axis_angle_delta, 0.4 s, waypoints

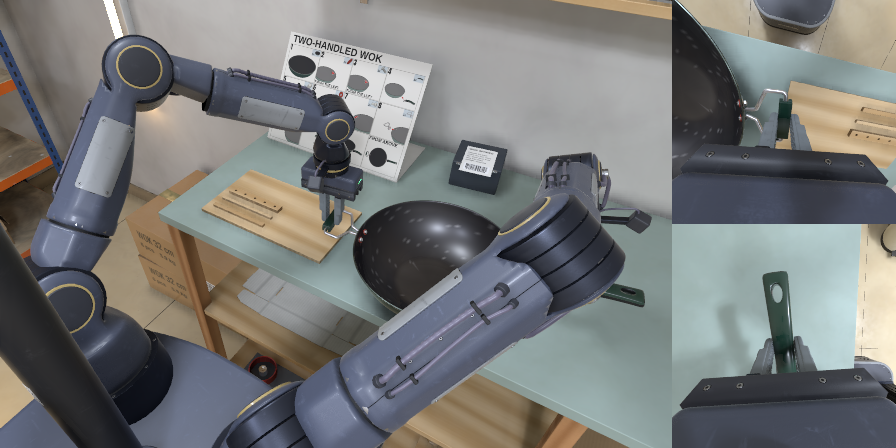R 586 -446 116, 3 -37 -93, -100 -9 0, 29. L 526 27 109, 0 0 -100, -12 99 0, 17. Base. Camera -96 -350 746, 64 38 -67, 51 -86 0

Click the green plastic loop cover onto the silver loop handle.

right position: 0.0 0.0 0.0; rotation: 0.01 0.03 -1.00 1.0; gripper: 6.0
left position: -0.1 0.1 0.0; rotation: -0.94 -0.34 -0.01 0.5; gripper: 3.9
base: 0.0 0.0 0.0
